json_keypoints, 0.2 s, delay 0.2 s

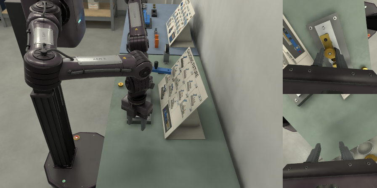R 405 -383 1046, 0 0 -100, 87 -49 0, 50. L 412 -118 975, 0 1 -100, -90 43 0, 29. Base. Camera 421 -1049 1754, 0 77 -64, 100 2 3
{"right": {"points": [404.3, -382.9, 1165.8, 374.0, -366.1, 1045.6, 435.1, -400.5, 1045.9]}, "left": {"points": [411.4, -118.7, 1094.9, 389.4, -107.6, 974.9, 433.6, -128.5, 974.8]}, "base": [0.0, 0.0, 0.000]}

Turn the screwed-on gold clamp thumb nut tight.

{"right": {"points": [404.5, -383.2, 1166.7, 374.1, -366.4, 1046.6, 435.2, -400.8, 1046.8]}, "left": {"points": [410.7, -118.6, 1094.1, 395.8, -89.9, 974.2, 426.4, -146.1, 974.0]}, "base": [-0.2, 0.0, 0.000]}
